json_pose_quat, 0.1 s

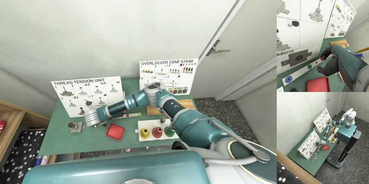R 341 122 91, 0 0 -100, 60 -80 0, 32, tips 15 23 125, 24 70 125, 6 70 125, -10 40 66, -22 39 60. Base. Head -5 60. Camera 120 -6 758, 49 -4 -87, -9 -100 0
{"arm": {"position": [0.341, 0.122, 0.091], "rotation": [0.001, 0.948, 0.319, -0.002], "gripper": 0.032, "thumb": [0.015, 0.023, 0.125], "index": [0.024, 0.070, 0.125], "middle": [0.006, 0.070, 0.125], "ring": [-0.010, 0.040, 0.066], "little": [-0.022, 0.039, 0.060]}, "base": [0.000, 0.000, 0.000], "head": [-0.087, 1.049]}

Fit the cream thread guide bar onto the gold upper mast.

{"arm": {"position": [0.341, 0.113, 0.087], "rotation": [0.001, 0.886, 0.464, -0.002], "middle": [0.006, 0.070, 0.126], "ring": [-0.010, 0.040, 0.065], "little": [-0.021, 0.039, 0.060]}, "head": [-0.086, 1.047]}
